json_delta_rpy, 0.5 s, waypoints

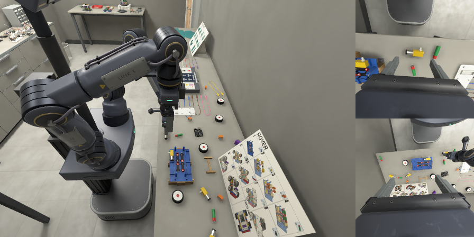R 386 -223 479, 0 0 -100, 0 100 0, 110. L 376 69 83, 0 -1 -100, 3 100 -1, 84. Base. Camera 379 -607 853, 7 70 -71, 100 -5 4

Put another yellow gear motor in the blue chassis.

{"right": {"position": {"x": -0.5, "y": 0.1, "z": 0.1}, "rotation": {"roll": 0.0, "pitch": -0.1, "yaw": 0.0}}, "left": {"position": {"x": -2.4, "y": -2.6, "z": -65.5}, "rotation": {"roll": 0.1, "pitch": 0.0, "yaw": -0.6}}, "base": {"forward": -0.1, "left": 0.1, "turn_left": 0.0}}
